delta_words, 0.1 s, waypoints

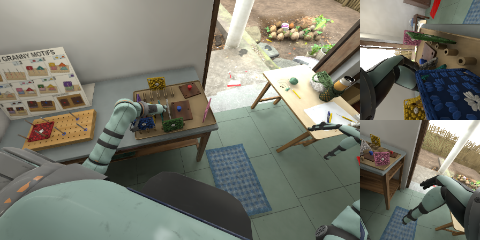R 449 442 176, -43 90 0, 0 0 100, 81, tips 13 -10 103, 18 89 104, 3 90 105. L -116 551 396, -1 82 57, -99 9 -14, 14, tips 13 -26 105, 17 -53 106, 4 -52 106. Base. Head 20 54. Camera 617, -2 85 52, 100 3 0

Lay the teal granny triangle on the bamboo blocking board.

R left 1t500500500i500500500 L down 4 away 2 tipleft 1 close 1t500500500i500500500 E497499
